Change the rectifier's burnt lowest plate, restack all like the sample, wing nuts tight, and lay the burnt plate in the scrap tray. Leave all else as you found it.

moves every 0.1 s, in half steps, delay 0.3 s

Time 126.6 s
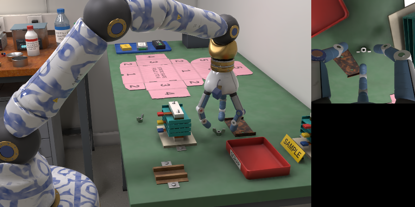C522 R542617503501600500429500570054t500459647i527516647m472516647e475538458

Rt500502500i498499500m502499500
R500500500t500501500i499499500m501499500
R500510500t500504500i499499500m502499500
R501522499t500502501i498499501m502499501
R501528499501498499500t500503501
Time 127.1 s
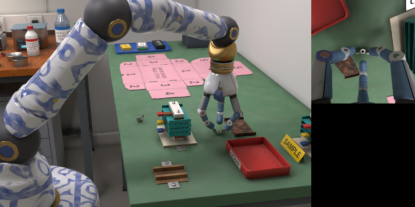C522 R542618503500600500427500568029t500473645i518510645m482510645e475538458

R501524499t500503501i498499501m502499501
R500514500500498500500t500505500i496498500m504498500
Rt500506500i496498500m504498500
Rt500505500i496498500m504498500
Rt500505500i496498500m504498500
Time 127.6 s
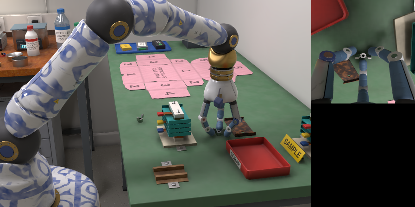C522 R542623502501600500426500568027t500476647i518510646m482510647e476539458

Rt500505500i496497500m504497500
Rt500505500i496497500m502499500
Rt500501499i498499499m502499499
Rt500503498i494497497m506497497
R500490500t500506496i491495494m510494494
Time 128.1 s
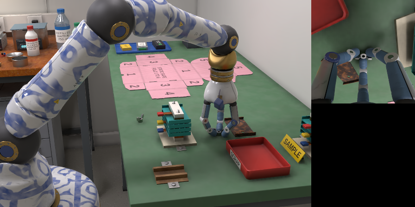C522 R542623503500600500426500567015t500484647i513507647m487508647e477539458

R499474499t500508496i490495494m512494494
R494446497500502500500
R486424495500504500500t500506498i491497496
R466416490500508500500m511494494
R446420485500514500500
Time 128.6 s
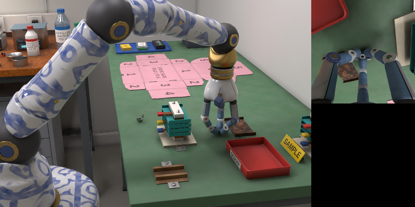C522 R542621503500600500426500567010t500487645i510504645m488506646e476539458

R427432478500518500500
R414448475499520501500
R414462475500522503500
R421470476500520503500
R441484481500516503500
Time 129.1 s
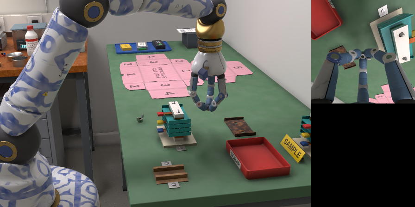C522 R531602499501600500432500574009t500487646i511504646m488507646e462529456

R460498487499510501500i490498495
R481506494
hold
hold
R500500500
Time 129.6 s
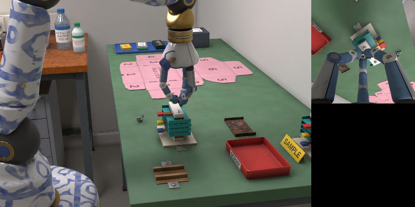C522 R514596494501600500444500583009t500487646i510505646m488507646e443521455

hold
R499508501503500500500
R499516501504500498500
R500518500503500497500
R500514500i491498496
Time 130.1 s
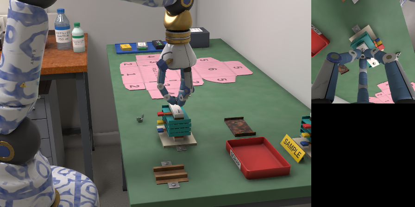C522 R513596494500600500444500583009t500487646i510505645m488507646e442521455

R500508500
R500506500
R500506500
R500508500
hold
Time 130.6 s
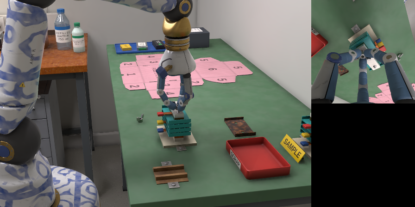C522 R513600494502600502444499583009t500487646i510505646m488507646e442520455

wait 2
Rt500503498i495499498m506496497
Rt500501500i499500500m501500500
Rt500499500i501500500m499500500
Rt500498500i501501500m499501500
Rt500498500i502502500m498501500
R500496500t500497500i502502500m498502500
R500472500t500491500i509506500m493504500
R499446501t500488500i510507500m492505500
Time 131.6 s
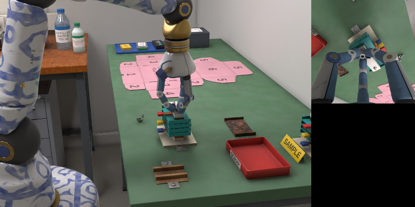C522 R513601494502600502444500583013t500485646i512505646m486508647e442520455

R493434507499510501500t500491500
R488440516499524501500t500497501i504503501
R476478532499546501500
R463518545500564503500t500501500
R455542557500578503500
